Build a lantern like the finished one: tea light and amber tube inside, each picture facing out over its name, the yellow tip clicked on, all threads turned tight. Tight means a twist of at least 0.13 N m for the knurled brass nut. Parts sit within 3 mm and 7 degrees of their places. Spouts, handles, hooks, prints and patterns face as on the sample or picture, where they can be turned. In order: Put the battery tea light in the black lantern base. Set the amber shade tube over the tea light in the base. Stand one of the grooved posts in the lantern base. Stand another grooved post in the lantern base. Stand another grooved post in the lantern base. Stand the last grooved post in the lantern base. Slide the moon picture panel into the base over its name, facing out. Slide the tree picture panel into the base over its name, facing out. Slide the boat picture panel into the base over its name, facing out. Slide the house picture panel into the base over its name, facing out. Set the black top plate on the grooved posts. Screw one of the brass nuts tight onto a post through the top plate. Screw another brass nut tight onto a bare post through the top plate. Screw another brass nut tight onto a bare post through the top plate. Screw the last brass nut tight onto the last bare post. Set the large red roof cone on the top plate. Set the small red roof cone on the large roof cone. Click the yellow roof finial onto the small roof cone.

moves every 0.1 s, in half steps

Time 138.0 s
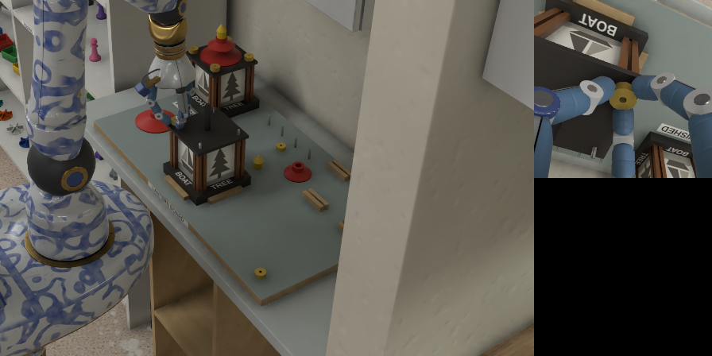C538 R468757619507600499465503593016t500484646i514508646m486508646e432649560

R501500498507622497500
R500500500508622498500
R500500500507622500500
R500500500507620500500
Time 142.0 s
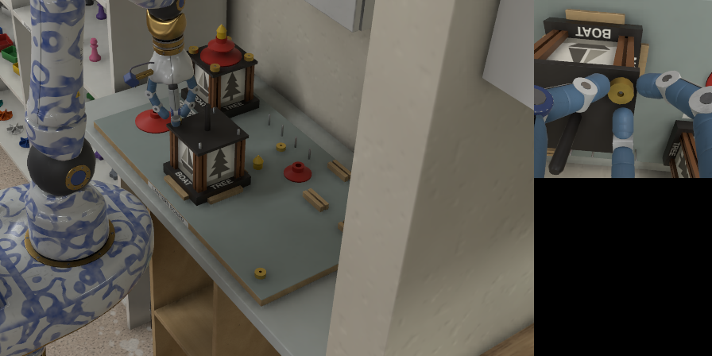C538 R467754619507600499483502599025t500480646i518511647m482510646e430649559

R500500500494378501500
R500500500492376502500
R500500500492378502500
R500500500493378500500
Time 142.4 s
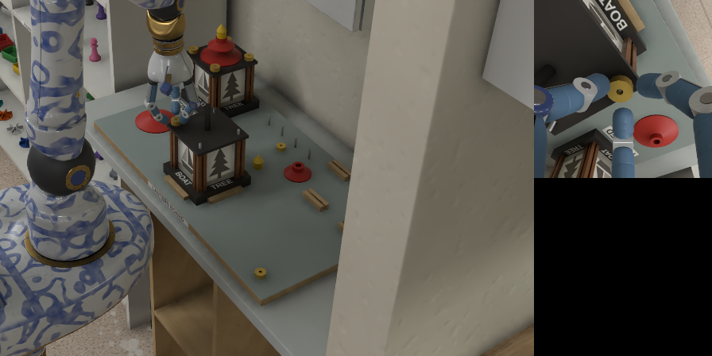C538 R467755619507600499409506540025t500480646i518511647m482510646e430649559

R501500498493376500500
R503502499492376502500
R503506499492378502500
R503510499493378500500
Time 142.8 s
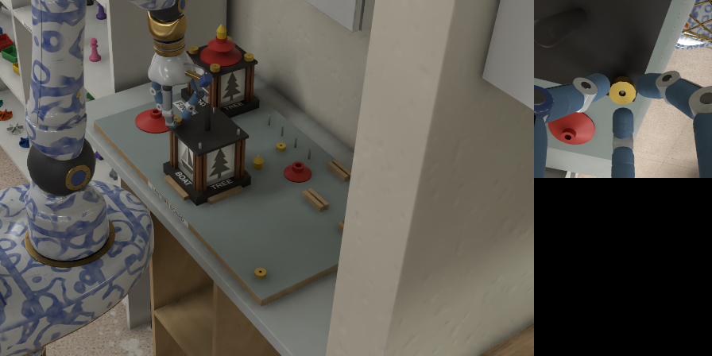C538 R468755619506600499407506464025t500480646i518511647m482510646e431649559

R503508499494386501500
R503504499496426502500
R503502499497470501500
hold
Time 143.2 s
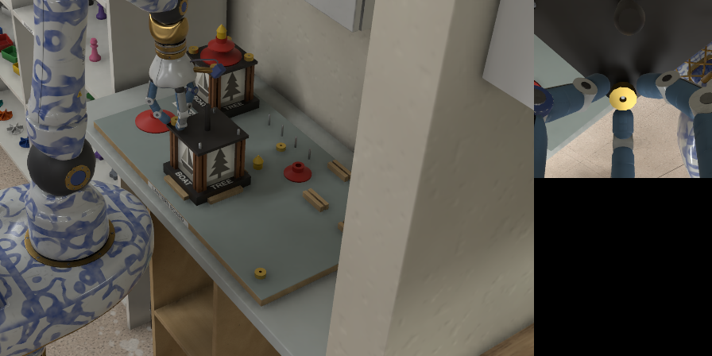C538 R468756619506600499440503420025t500480646i518511647m482510646e432649560

hold
R500500500502506501500t500502500i498498500m502499500
R500500500502510501500t500504500i496497500m504498500
R500498500501514498500t500504500i496497500
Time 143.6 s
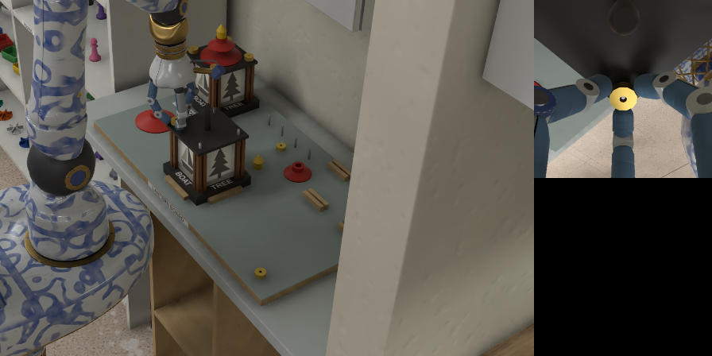C538 R468757619506600499436503423020t500482646i516509647m484509647e432649560

R500498500501524498500t500504500i495497500m504498500
R500500500503560499500t500501500i498499500m501499500
R500500500506598499500t500504498i494497497m505496497
R500500500508618498500t500507496i489496493m510493494
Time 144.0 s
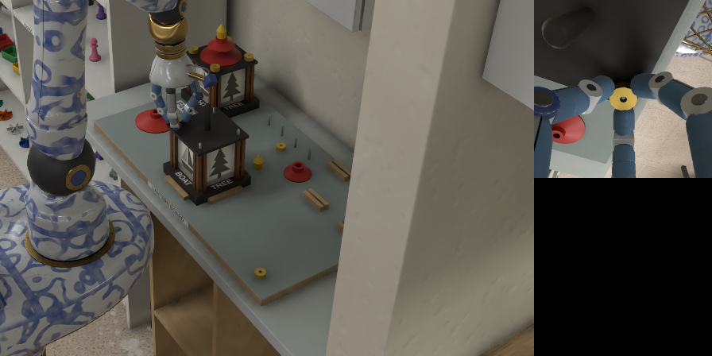C538 R468756619507600499407506464017t500484646i515507647m485509647e432649560

R500500500508622498500t500509495i486494492m512491492
R500500500507622500500i487495493m512492493
R500498500507622500500i487496494
R500498500508624498500m511492494
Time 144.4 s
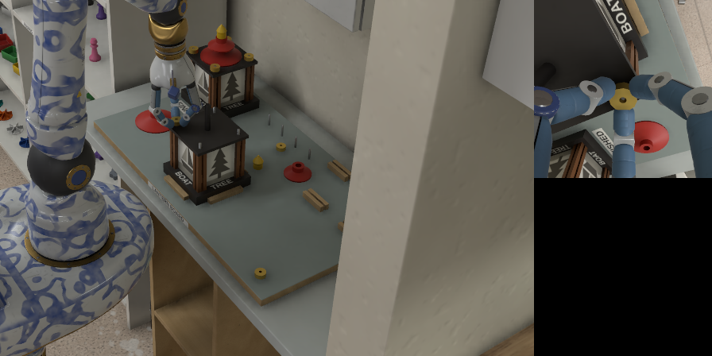C538 R468757619507600499413506549015t500485646i514506646m486509646e432649560

R500498500508624498500i487497494
R500498500508622498500t500507497
R502498501507622500500
R502498501507622500500
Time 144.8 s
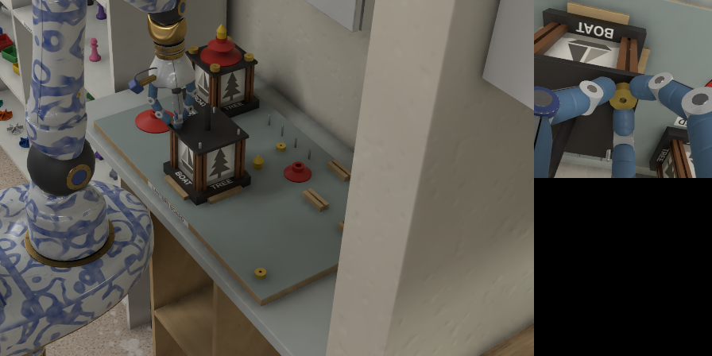C538 R468757619507600499483502598015t500485646i514507646m486509646e431649560

R502498501507624500500
R503498499507624497500
R503500499507622497500i487497494m512491493
R501498498508622498500
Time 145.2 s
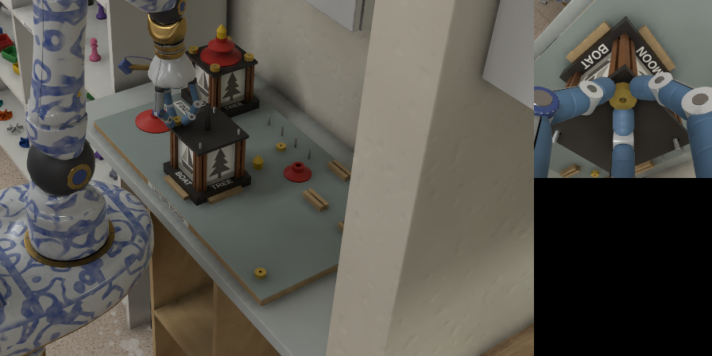C538 R468757619507600499556497583015t500485646i514507646m486509646e432649560

R501498498508624498500
R501498498508624498500
R503500499508622498500
R501498498508622498500i486498494
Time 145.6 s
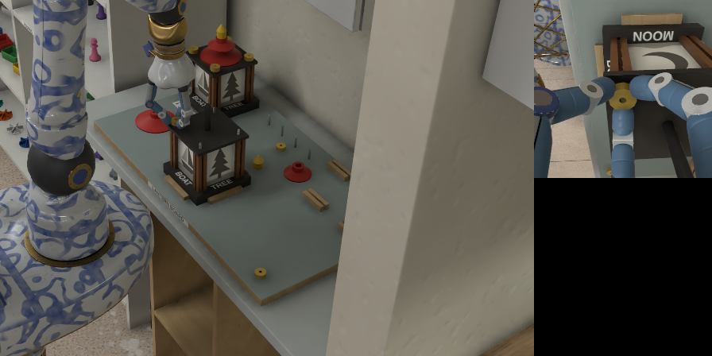C538 R468757619507600499600493498015t500485646i514507646m485508646e432649560

R501498498507622500500
R501498498507624500500
R501498498507624497500
R499498497507622497500
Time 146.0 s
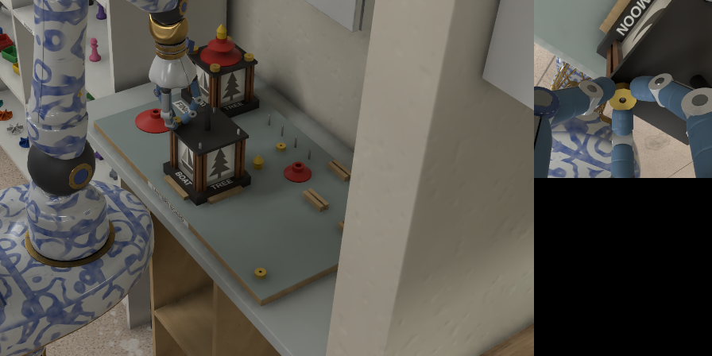C538 R468757619507600499561495421015t500485646i513507646m485508646e432649560

R499498497508622498500
R499498497508624498500
R500498500506616499500
R500498500503574499500
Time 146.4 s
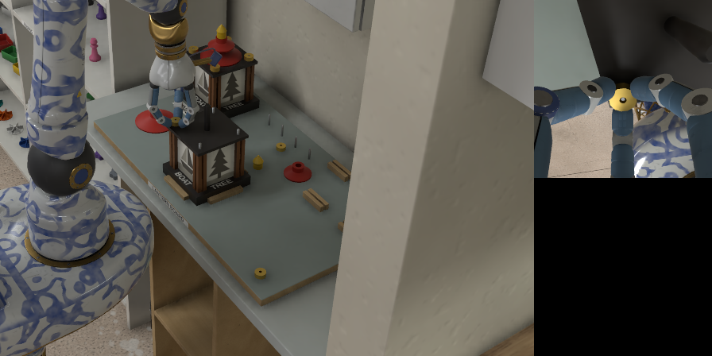C538 R468757619506600499491500400015t500485646i513508646m485508646e432649560

R500498500503528499500
hold
R500498500500500500500
Rt500505498i490498496m510494495
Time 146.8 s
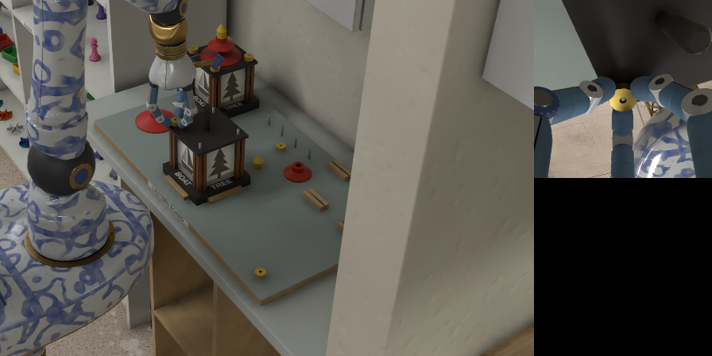C538 R468757619506600499478501402016t500485646i513508646m485508646e431649560

R498496499498490499500t500502499i497499498m503498498
R496494499498474499500t500499500i501500500m499500500
R494490498497436501500t500499500i501501500m499501500
R493488500494402501500t500498500i501501500m499501500
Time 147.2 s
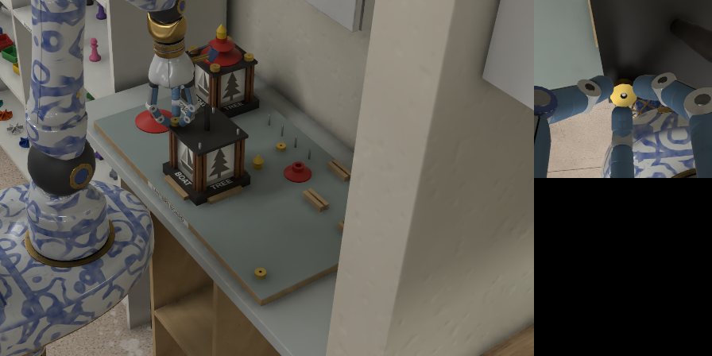C538 R467755619507600500510499401019t500483646i515509647m484509647e431649559

R496492499492382502500i501501500m498501500
R499496502492378502500
R502498501492378502500m499501500
R500498500493376500500t500499500i502501500
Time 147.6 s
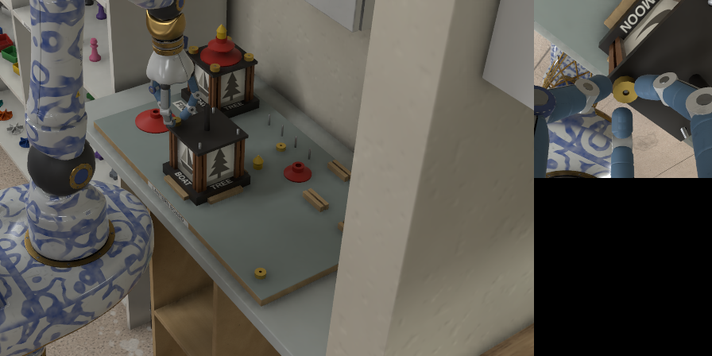C538 R467755619507600499576494435022t500482646i516510647m482509647e430649559

R500500500493376503500
R500500500493378503500t500498500
R501500498492378502500i501500500
R500500500493376500500
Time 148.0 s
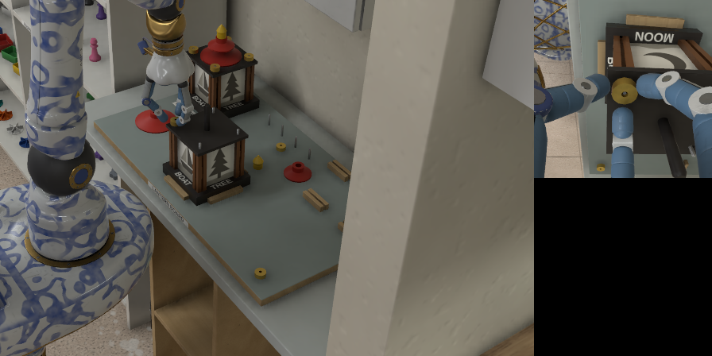C538 R467755619507600499598494518024t500480646i517511647m482510647e430649559

R500500500493376500500
R500500500492378502500
R500498500492378502500
R500498500492378502500
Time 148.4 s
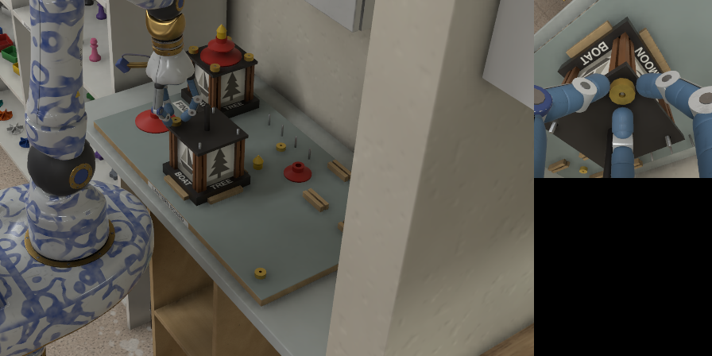C538 R467754619507600499539498592025t500480646i518511647m482510647e430649559

R500500500492376502500
R500500500492376502500
R500500500493378500500
R500500500494378501500
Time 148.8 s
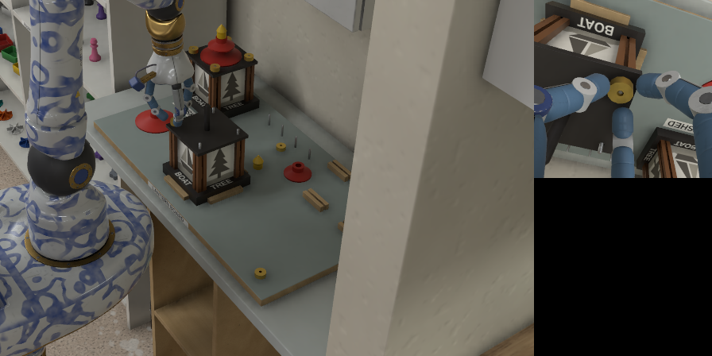C538 R467755619507600499453504588025t500480646i518511647m482510647e430649559

R500500500492378502500
R500500500492376502500
R500500500492376502500
R501500498493378500500
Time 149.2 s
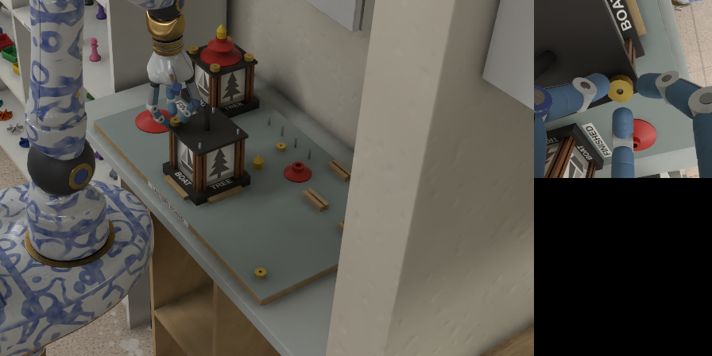C538 R467755619506600499402507519025t500480646i518511647m482510647e430649559

R503502499493378500500
R503506499492378502500
R503508499492376502500
R503510499494384501500
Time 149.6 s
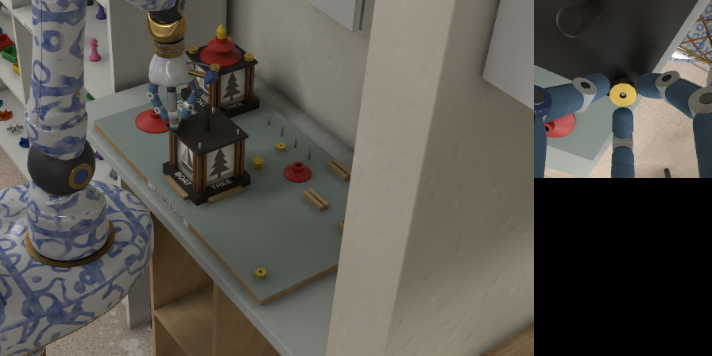C538 R468756619507600499423504436025t500480646i518511647m482510647e431649560

R503506499497426501500
hold
R500500500500496500500
hold
Rt500502501i497498500m503499500
